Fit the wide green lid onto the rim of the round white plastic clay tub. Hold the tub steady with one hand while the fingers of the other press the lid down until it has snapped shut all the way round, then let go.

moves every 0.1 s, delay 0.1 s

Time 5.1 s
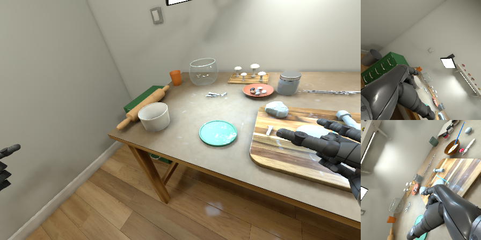C537 R548551298457505590587528540072t515488623i515606624m506544574r490540566l478539559e552620234 L405543289590490541542501409072t515512623i515394624m506456574r490460566l479461559e396612206 E531518

R499502513498489491500i500496501e539493497 L514500524501506512500i500504501
R499502515498487489500t500505501i500495501e542490496 L517500529500507514500t500495501i500505501
R498502517498486488500t500505501i500493501e543487495 L518500531500508515500t500495501i500507501r500500499
R498501517497486487500t500514502i500486502m500500497r500501498l501500498e542483495 L518500530500508515500t500486502i500514502m500500497r500500497l500500498
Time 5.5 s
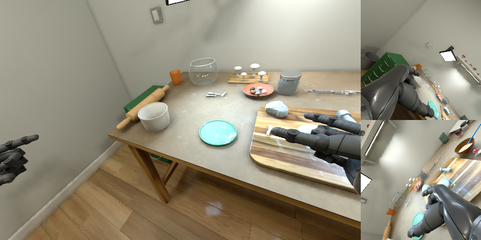C537 R547552303446512583584519551064t515493624i515600625m506544574r490540566l478539559e566617232 L410544298594504534533508406063t515507624i515400625m506456574r490460566l479461559e388608214 E531518

R498501516497485488500t500503500i500498500m501500500r500501500l501500500e540480496 L518500530501508515500t500497500i500502500m501500500r500500499l500501500
R498502515497485488500t500497499i500505499m500500501r500500501e537479496 L519500530501508515500t500503499i500495499m500500501r500500501l500500501
R497503516498486488500l500500501e529481499 L519500530500508515500
R497501517498486488500 L519499530500507515500
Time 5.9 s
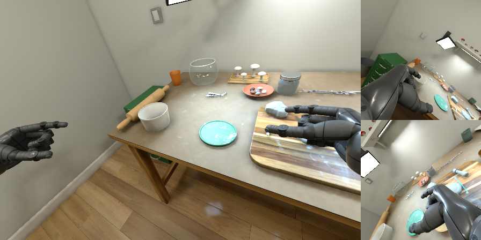C537 R545554310433526570574507567055t515499625i515594626m507544574r490540566l479539559e583610231 L417545311594525522519514403055t515501625i515406626m507457574r490460565l479461559e377598226 E531518

R497501517498486488500 L519500530501507515500
R497501516498486488500 L519500530501507515500
R496501516498486487500 L519500530501508515500
R496501516497486487500 L519499529501508515500
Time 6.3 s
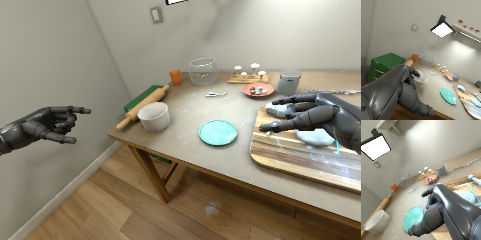C537 R543555316427541554559498581060t515496624i515598625m506544574r490540566l479539559e590602233 L425546323589545512504517401059t515504624i515402625m506456574r490460566l479461560e370586241 E531518

R496501517497486488500 L520499530501508515500
R496501517498486488500 L520500530501507515500
R496501516498486488500 L520501530500507515500
R496501516498486488500 L520500529501507515500
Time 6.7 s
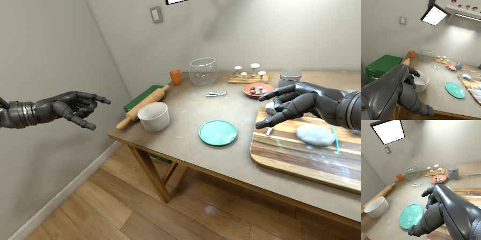C537 R541557323426556537540492591060t515496624i515598625m506544574r490540566l479539559e592593238 L432547336577563502489517402059t515504624i515402625m506456574r490460566l479461560e368573257 E531518

R495501517498486488500 L520499529501508515500
R495501517498486488500e500471515 L520500529501508515500
R495501516498486488500e501467514 L520500529501507515500
R496501516498487488500e496468515 L520500529501507515500
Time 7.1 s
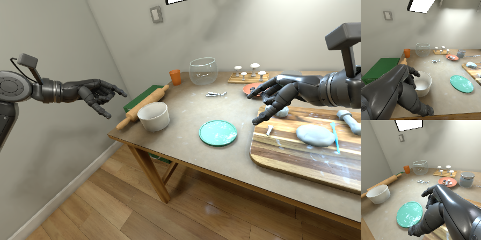C537 R539559330431570520518490598060t515496624i515598625m506544574r490540566l479539559e592582244 L440549349561579494474513404059t515504624i515402625m506456574r490460566l479461560e371559272 E531518

R495501516498486488500 L521501529501508515500
R495502517498486488500 L521502529501508515500
R494502517498486487500 L521506529501507515500e530475534
R494501516498487488500 L520511528501507515500
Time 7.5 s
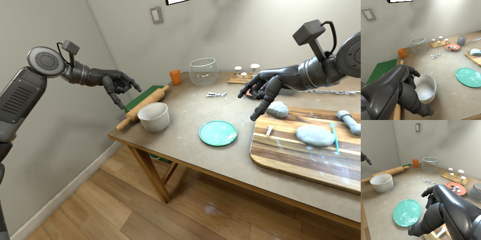C537 R537560337442581504496492600060t515496624i515598625m506544574r490540566l479539559e588570251 L448551362542590488461506408059t515504624i515402625m506456574r490460566l479461560e381545286 E531518

R495501513498488489500 L516520522501506511500
R496500511498490491500 L510524514501504508500
R496500507499492493500 L504523506
R497500505500495495500e488483506 L502517501
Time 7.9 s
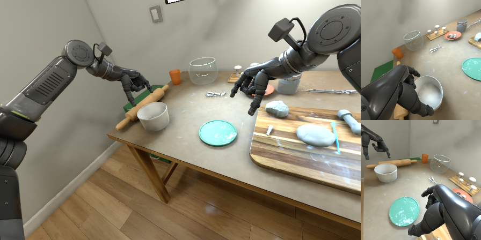C537 R535562343456589492477498597060t515496624i515598625m506544574r490540566l479539559e579559257 L453559371525596485452498412059t515504624i515402625m506456574r490460566l479461560e390540295 E531518

R500500502500498497500 L501509499501500500500
L501501498
hold
hold
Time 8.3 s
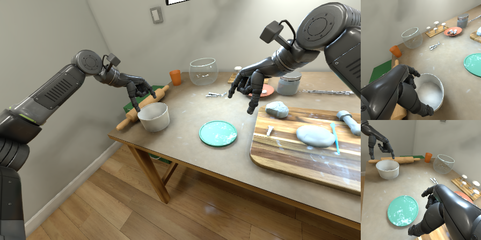C537 R535562345461591489472500596060t515496624i515598625m506544574r490540566l479539559e577555259 L454564372523596486452499412059t515504624i515402625m506456574r490460566l479461560e390541295 E531518

hold
hold
R500498498 L500497498
R500497497 L500496497
hold
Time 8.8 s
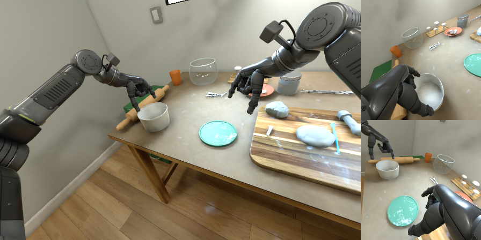C537 R535562344461591489473500596060t515496624i515598625m506544574r490540566l479539559e577555259 L454564372523596486452499412059t515504624i515402625m506456574r490460566l479461560e390541295 E531518

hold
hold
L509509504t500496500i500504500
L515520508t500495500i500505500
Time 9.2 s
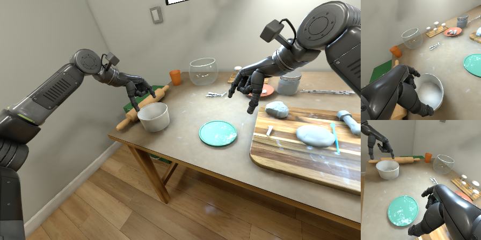C537 R535562344461591489473500596060t515496624i515598625m506544574r490540566l479539559e577555259 L454564372524596486452499412059t515504624i515403625m506456574r490460566l479461560e389541295 E531518

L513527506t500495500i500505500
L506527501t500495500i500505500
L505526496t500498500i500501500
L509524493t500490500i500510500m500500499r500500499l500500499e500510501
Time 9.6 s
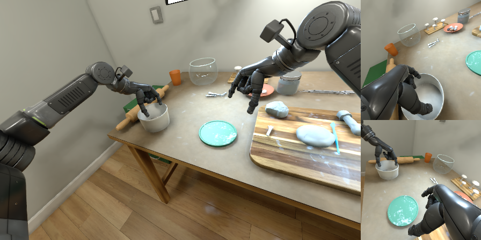C537 R535562344461591489473500596060t515496624i515598625m506544574r490540566l479539559e577555259 L458575374523596486452498412049t515497624i515410625m506456574r490460566l479461560e391542297 E531518

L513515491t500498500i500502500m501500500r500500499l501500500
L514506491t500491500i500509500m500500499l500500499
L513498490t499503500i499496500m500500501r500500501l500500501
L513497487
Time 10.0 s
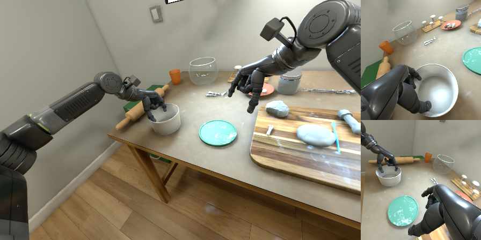C537 R535561344461591489473500596060t515496624i515598625m506544574r490540566l479539559e577554258 L463581371523596486452499412038t515490625i515417626m506456574r490460566l479461559e390544296 E531518

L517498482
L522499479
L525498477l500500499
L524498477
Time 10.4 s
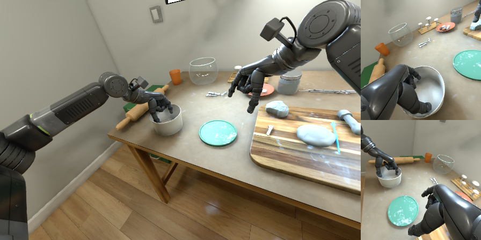C537 R535561344461591489473500596060t515496624i515598625m506544574r490540566l479539559e577554259 L471581364523596486452499412045t515494625i515411626m506456575r490460567l478461560e390544296 E531518

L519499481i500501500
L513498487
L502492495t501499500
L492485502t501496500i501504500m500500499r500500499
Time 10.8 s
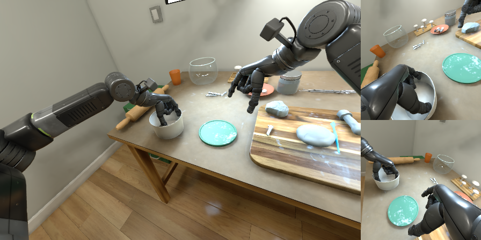C537 R535562344461591489473500596060t515496624i515598625m506544574r490540566l479539559e577554259 L478580358523596486452499412045t515495625i515412626m506456575r490460567l478461559e391542297 E531518

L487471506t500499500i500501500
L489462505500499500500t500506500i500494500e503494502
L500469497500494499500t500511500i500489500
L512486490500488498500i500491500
